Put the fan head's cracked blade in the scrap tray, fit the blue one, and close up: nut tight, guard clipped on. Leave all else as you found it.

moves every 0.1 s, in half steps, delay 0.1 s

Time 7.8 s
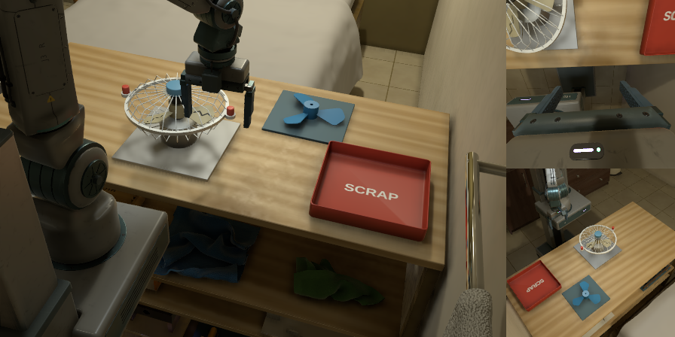C539 R486649465499600500597500475110e429548414

hold
R501490513500516500500 B500500500
R503484531500536500500
R506496562500560500500
R511514587500578500460
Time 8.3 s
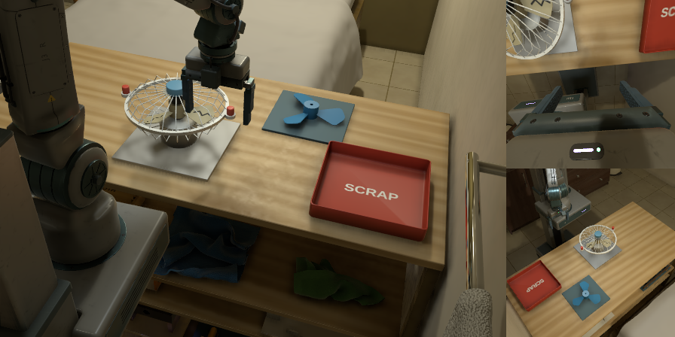C539 R487647469500600499592500460110e430548418

R512528604500592500460
R513532610502598501460
R510534610503600499466
R512536612503600499500
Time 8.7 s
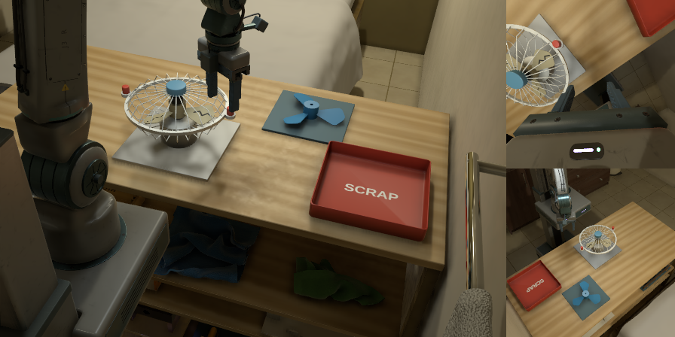C539 R489653490499600500551500414048e437551437

R511542606501598498500
R511548594500594500500
R509552566500576500500
R506548538503554499500
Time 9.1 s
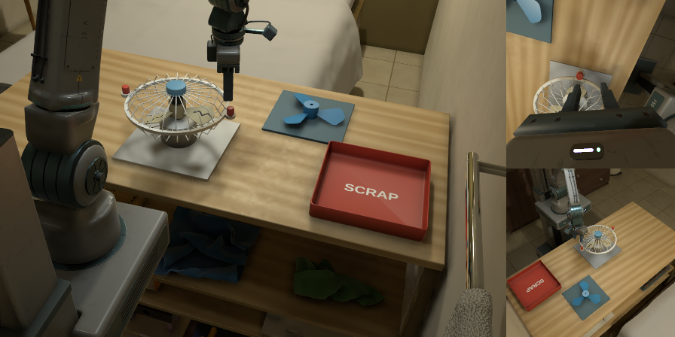C539 R491660508500600499495499400037e440556453

R503530514503528499500
hold
hold
hold
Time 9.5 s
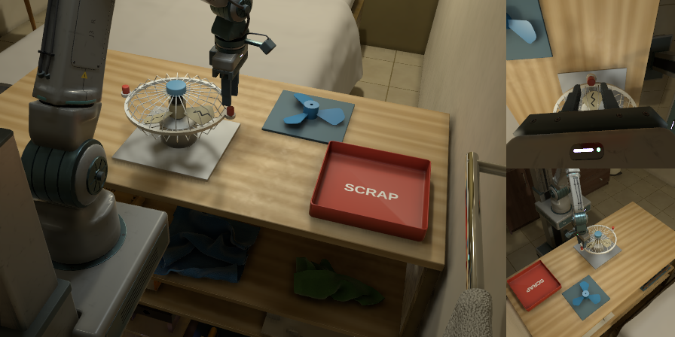C539 R491667513500600500470500405037e441559460

hold
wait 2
R501516498
R499534497
R499544497
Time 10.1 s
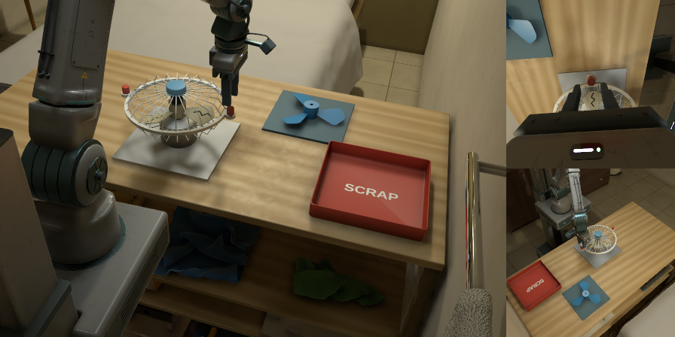C539 R491669513500600500470500404037e442560461

R501538498
R502522497
hold
R500500500
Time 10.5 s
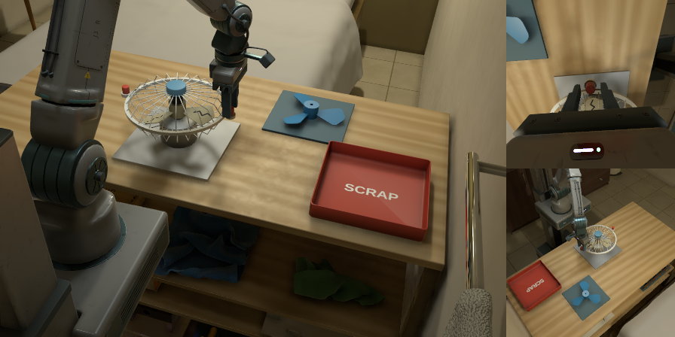C539 R491675512500600500470500404037e443561463

R500500500500500500463
hold
hold
hold
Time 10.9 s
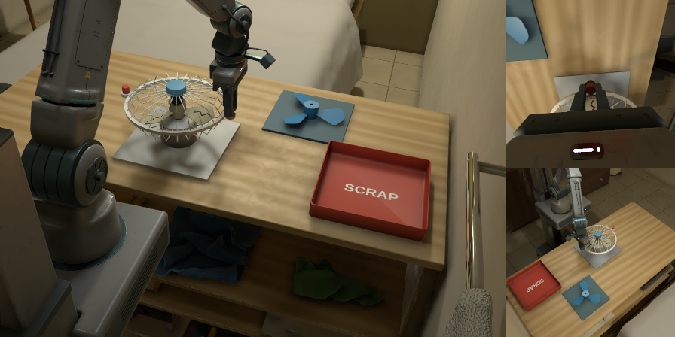C539 R492675512500600500470500404017e443561464

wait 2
R498480499
R501462498
R506448499
R513460502
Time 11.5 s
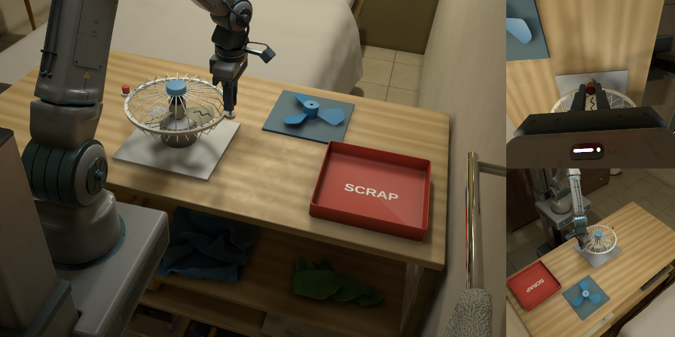C539 R492670512500600500470500404017e442560462

R532490507
R550522507
R571556509
R580574513
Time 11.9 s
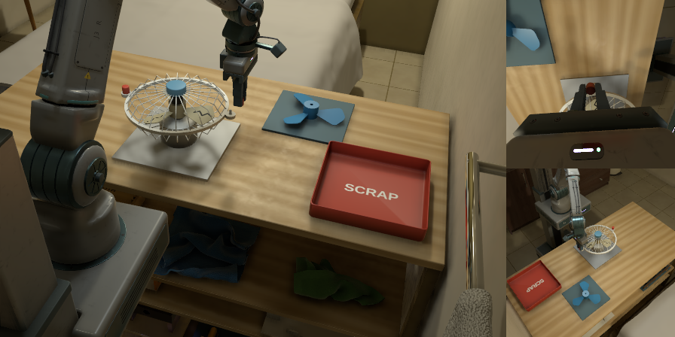C539 R501672514499600500470500404017e447563465

R582584511
R577586511
R569592508501500498500
R559594508
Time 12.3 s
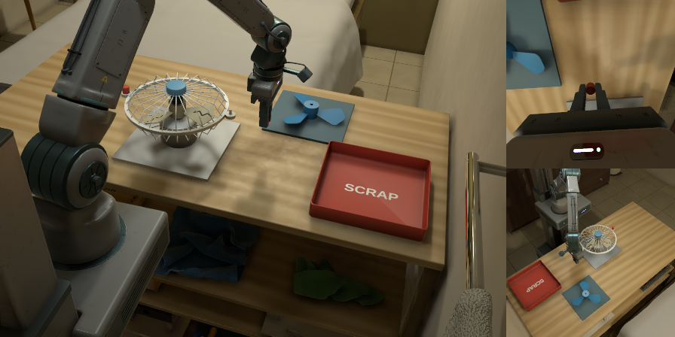C539 R516689516499600500470500405017e460576476

R540584505
R522568503
R509548501
R502532501
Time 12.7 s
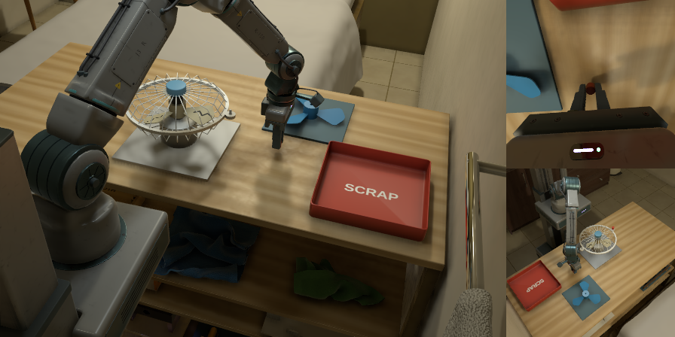C539 R522704517500600500470500405017e468585481

R499516502
hold
hold
R498504499500500500521
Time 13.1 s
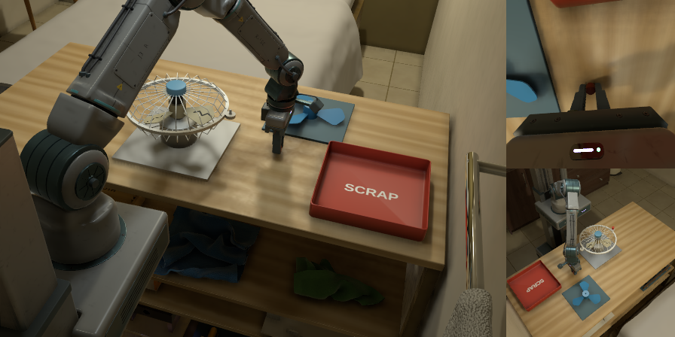C539 R522705517500600500470500405017e468586482

hold
hold
hold
hold
hold
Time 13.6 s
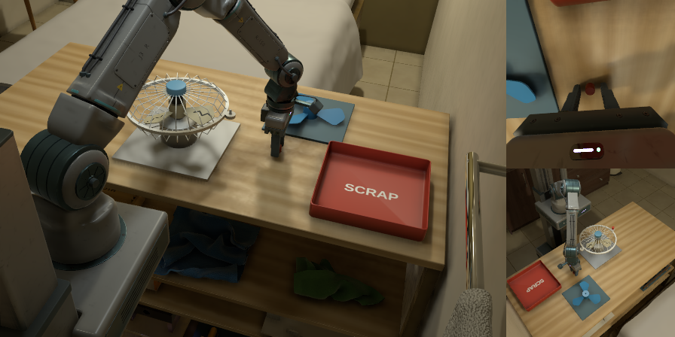C539 R522706517500600500470500405038e468586482

R500470500
R500438500
R494404501
R487392501
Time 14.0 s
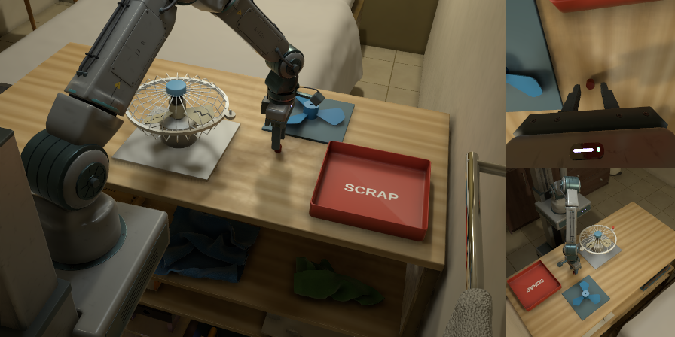C539 R521695517500600500470500404038e465581479

R469390506
R448400509
R423416514
R408428515
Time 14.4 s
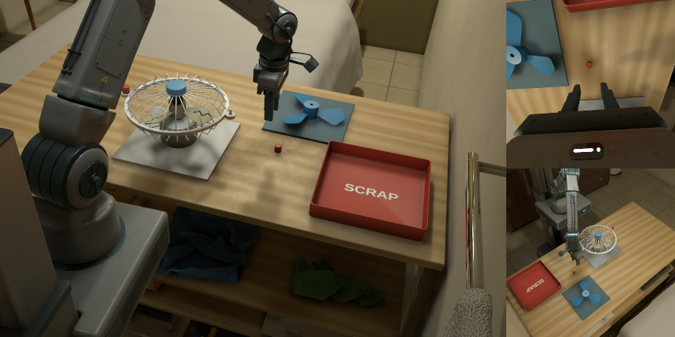C539 R512675518500600501470501405038e454569472

R398442519
R394452518
R390462520
R387466521
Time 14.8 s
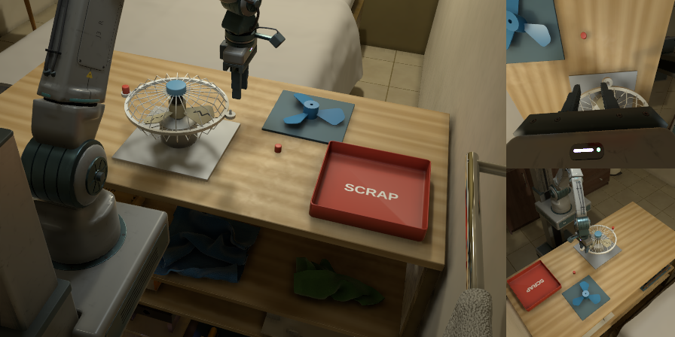C539 R491665522501600500470501405038e441561465

R386472520
R386476520
R385478521
R385480521
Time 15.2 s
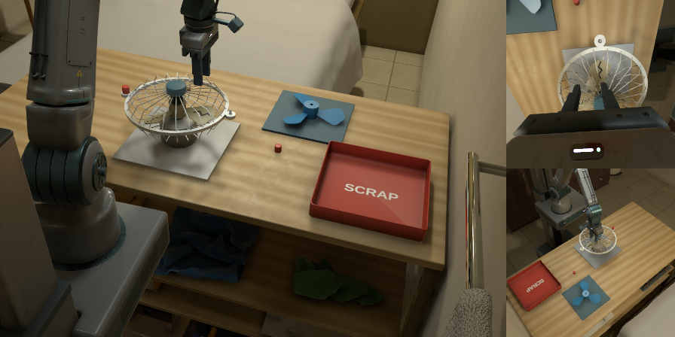C539 R469660526501600500470500404038e431557459

R385482521
R384484519
R383490520499500502500
R386498520
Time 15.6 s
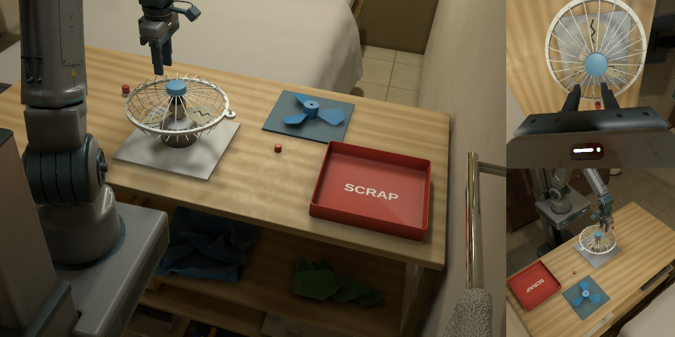C539 R445657529501600500470500404038e424555455

R396516519
R410534516
R439546512
R467550507
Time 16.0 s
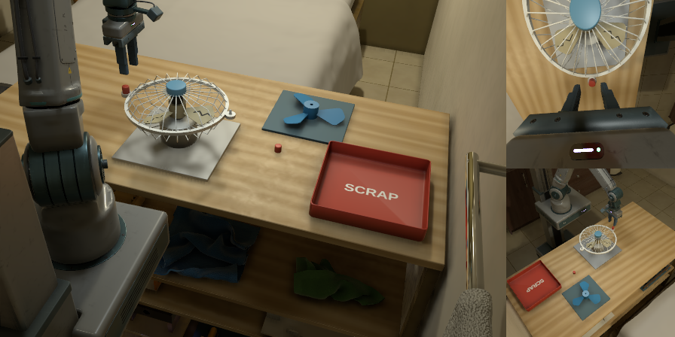C539 R429661532501600500470500405038e420556457

R489534502
hold
hold
hold
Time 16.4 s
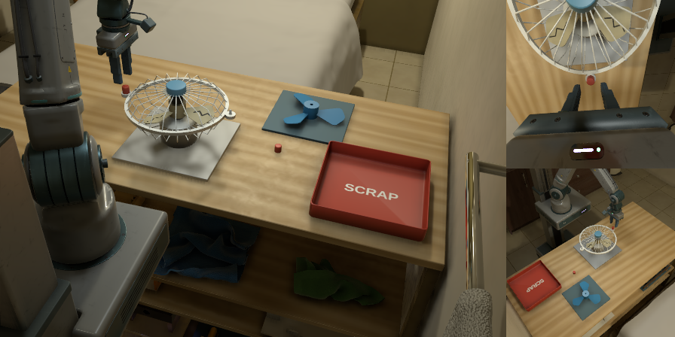C539 R426666533500600500470500405038e418558460

hold
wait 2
R501518498
R503536499
R503546499
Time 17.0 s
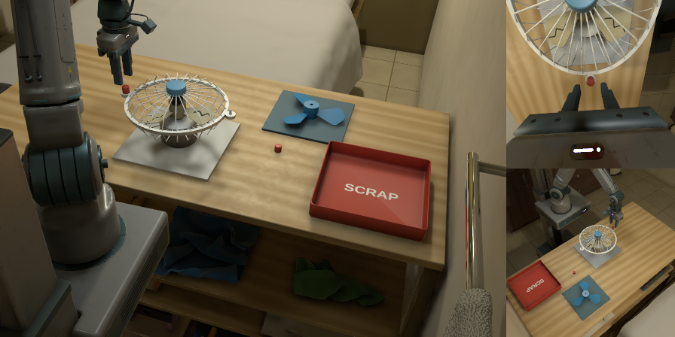C539 R426670533500600500470500405038e418559462

R503538499
R501524498502500501500
hold
hold
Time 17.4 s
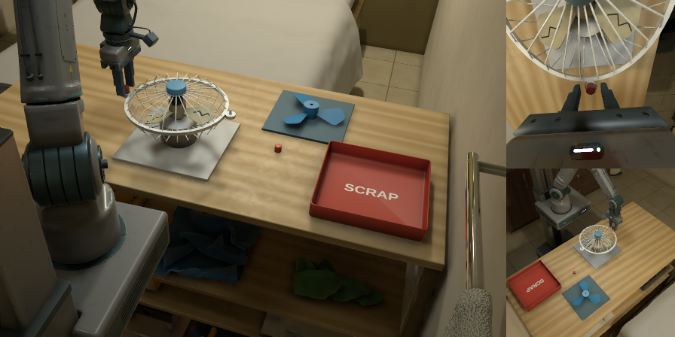C539 R427675532500600500470500405038e418561465

R498498499500500500462
hold
R500500500
hold
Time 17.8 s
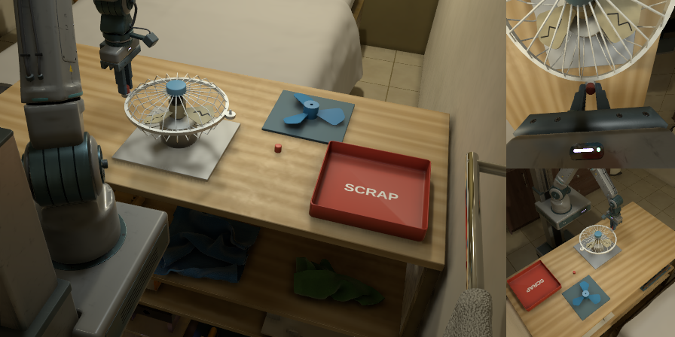C539 R426675532500600500470500405017e418561465

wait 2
R500480500
R500460500
R501444506
R500456514
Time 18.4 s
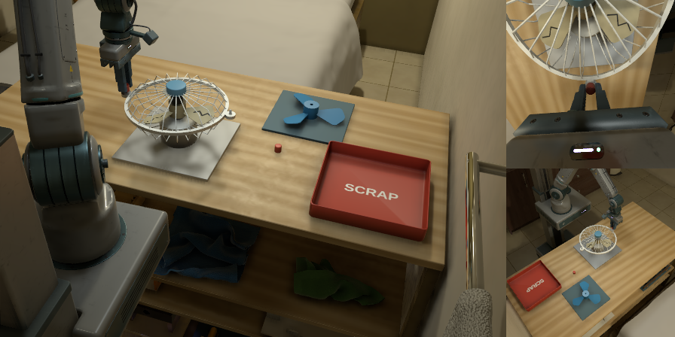C539 R426670532500600500470500405017e418559462

R498492542
R496524563
R496556582
R498572590
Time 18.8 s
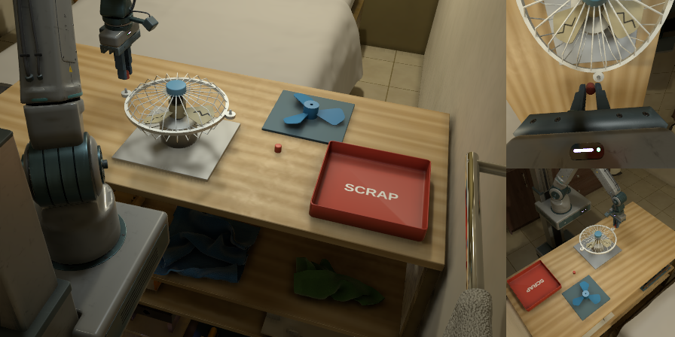C539 R426670541500600500470500405017e417564471

R498580593
R498582590
R498588583
R497594573
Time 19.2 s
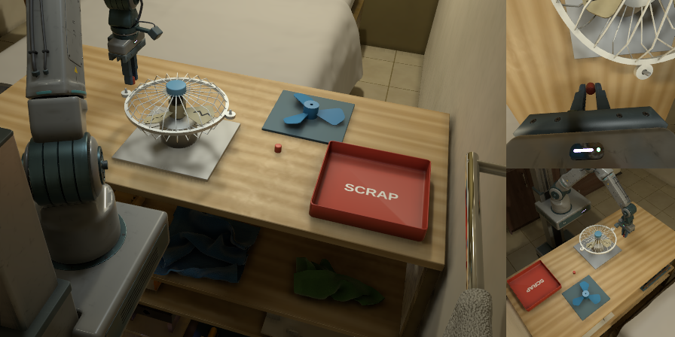C539 R425686559500600499470499405017e416580489

R498588549
R500574529
R501552510
R501534503
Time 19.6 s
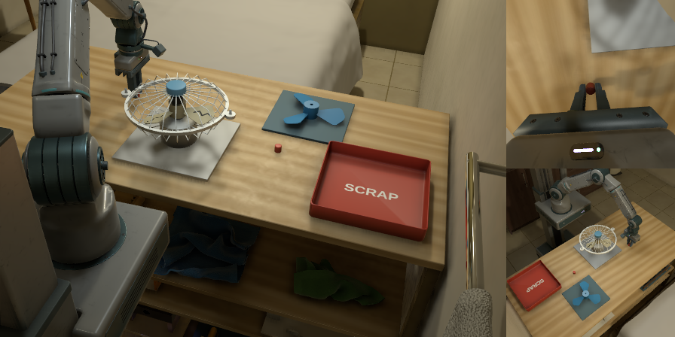C539 R425702568500600500470500405017e416592498

R500518500
hold
hold
R500504500500500500521
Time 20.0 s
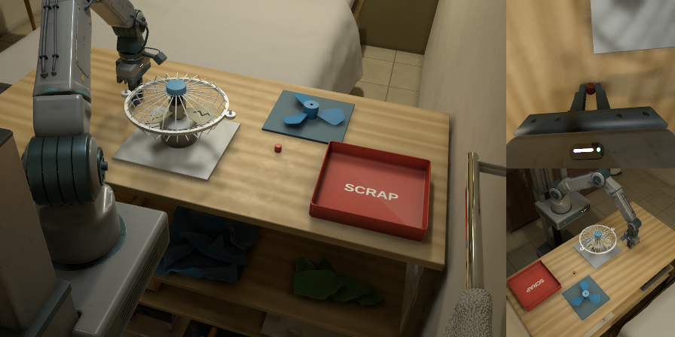C539 R425705568500600500470500405017e416593499

hold
hold
hold
hold
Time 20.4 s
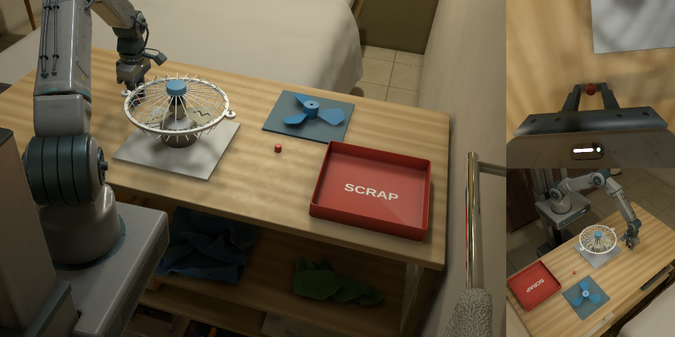C539 R425706568500600500470500405038e416594499

hold
R500470500
R501440498
R502408497
R506396492
